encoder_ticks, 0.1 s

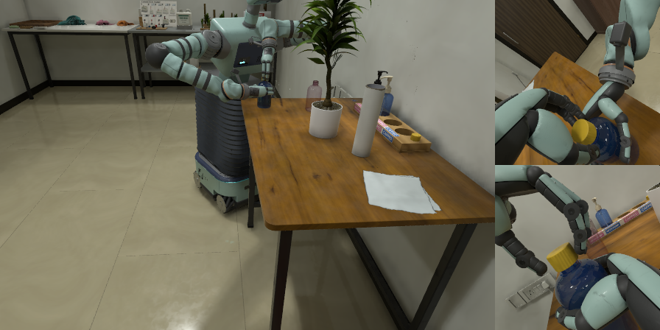R joints 69 88 -73 128 7 28 127, 417 -99 799, -49 84 -21, 86 50 -1, 33, tips 16 17 102, 20 63 103, 5 62 105. L joints 120 30 -69 118 97 -103 113, 428 -116 858, 0 1 -100, -82 58 1, 35, tips 13 -15 104, 20 -63 105, 5 -64 105. Torso joints 70. Base. Camera 1462 -926 1180, -71 50 -49, 57 82 2
2837,3052,1216,3509,2130,2369,3496,33,16,17,102,20,63,103,5,62,105,3418,2385,1260,3387,3156,880,3330,35,13,-15,104,20,-63,105,5,-64,105,70,0,0,2048

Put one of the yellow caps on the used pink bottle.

2827,3047,1222,3504,2132,2374,3482,18,17,59,83,17,36,95,4,48,99,3288,2407,1366,3372,3142,1004,2891,36,14,-16,104,20,-63,105,5,-63,105,69,0,0,2048
